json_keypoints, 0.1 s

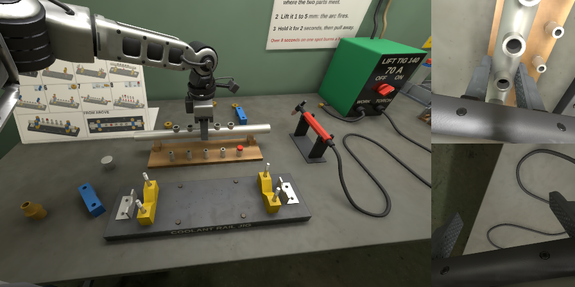R 362 -330 216, 8 -5 -100, 56 83 0, 110. L 515 156 68, 0 0 -100, -94 -34 0, 30. Base. Head 14 43. Camera 121 21 402, 71 18 -68, 25 -97 0
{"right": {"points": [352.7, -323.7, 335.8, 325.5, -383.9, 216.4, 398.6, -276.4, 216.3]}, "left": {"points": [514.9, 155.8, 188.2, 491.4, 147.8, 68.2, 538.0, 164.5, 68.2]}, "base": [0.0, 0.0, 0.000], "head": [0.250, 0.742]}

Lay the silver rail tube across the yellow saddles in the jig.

{"right": {"points": [351.9, -323.9, 336.0, 324.9, -384.1, 216.5, 398.0, -276.6, 216.6]}, "left": {"points": [498.9, 149.0, 234.2, 480.4, 142.4, 114.2, 517.5, 155.8, 114.2]}}
